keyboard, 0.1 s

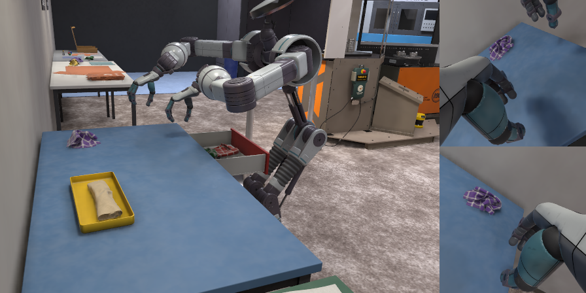R -391 438 1923, -13 99 -6, -92 -15 -36, 50, tips 21 23 153, 30 93 154, 6 94 154. L -182 483 1804, -8 100 -1, 96 8 27, 51, tips 21 -22 153, 30 -94 154, 6 -93 155. Base. Camera 1433, 1 33 94, 100 -4 0

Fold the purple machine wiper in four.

R> x1 L> a9 s4 x1
